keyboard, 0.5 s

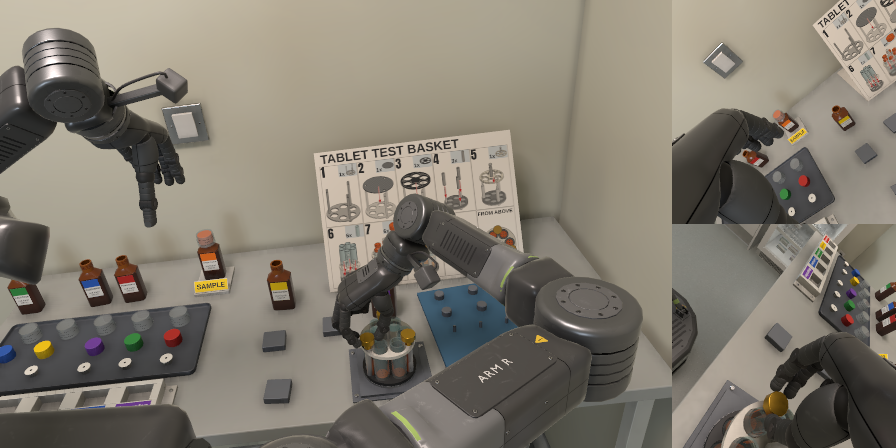R -19 612 657, 0 100 0, -100 0 -7, 22, tips 15 28 124, 24 64 125, 6 66 125, -9 40 65, -22 39 59. L -272 314 642, 0 100 0, -2 0 -100, 96, tips 15 12 123, 21 -106 124, 4 -106 125, -13 -107 122, -28 -104 102. Base. Camera 721, -6 51 86, 99 11 0

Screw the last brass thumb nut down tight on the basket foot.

R> d1 f1 e40 x21 thumb 2 16 -6 index -2 -9 -3 middle 0 -9 -3 ring 0 1 -5 little 1 1 -5
